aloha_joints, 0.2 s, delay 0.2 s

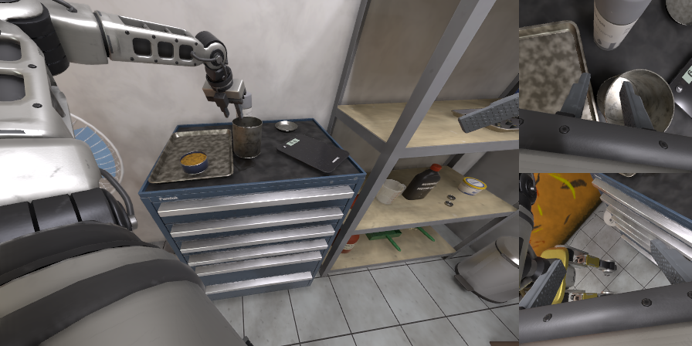R joints 94 34 -56 94 -50 89 -23, 370 -28 282, -27 70 -66, 96 21 -18, 110. L joints -21 119 15 92 -82 58 40, 497 498 137, 44 21 -88, 42 -91 0, 40. Torso joints 431. Camera 106 55 355, 59 50 -63, 64 -77 0
[-0.366, 2.072, 0.256, 1.601, -1.426, 1.014, 0.699, 0.36, 1.634, 0.587, -0.980, 1.645, -0.866, 1.545, -0.408, 1.00, 0.431]

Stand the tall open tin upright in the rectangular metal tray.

[-0.435, 2.127, 0.271, 1.559, -1.406, 1.030, 0.680, 0.36, 1.633, 0.587, -0.980, 1.644, -0.866, 1.546, -0.410, 1.00, 0.431]
